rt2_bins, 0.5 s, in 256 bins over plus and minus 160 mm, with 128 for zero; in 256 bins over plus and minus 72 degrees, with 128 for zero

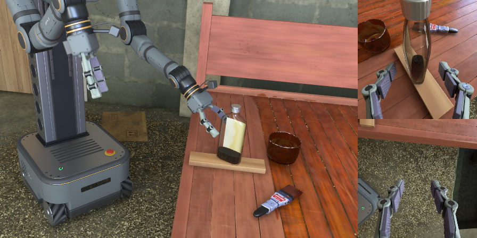R 602 -153 329, 32 14 -94, 72 -67 15, 52. L 675 257 129, 79 20 -58, 25 -97 0, 80. Camera 1392 -544 686, -68 58 -45, 62 78 6

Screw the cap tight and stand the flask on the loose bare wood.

0 128 128 128 128 128 128 129 88 117 150 128 128 128 62
